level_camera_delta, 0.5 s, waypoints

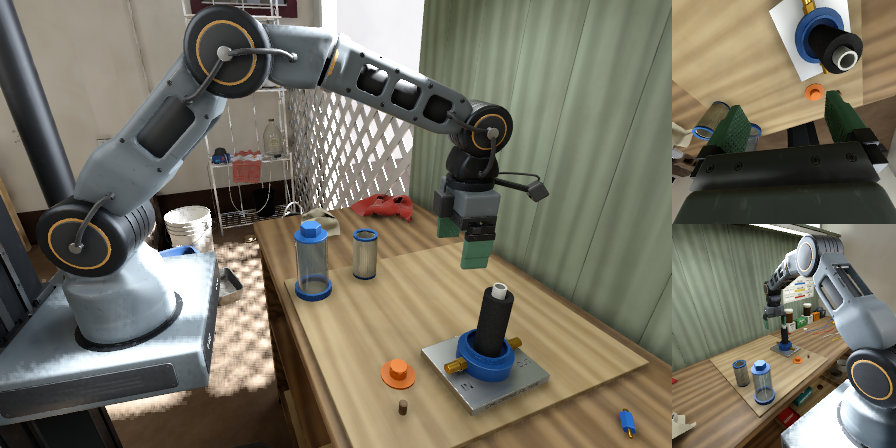R 201 279 503, 1 100 0, 9 0 -100, 92. Base. Camera 497, -1 43 90, 100 1 0

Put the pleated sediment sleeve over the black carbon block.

R401529667501498501500 B500500500
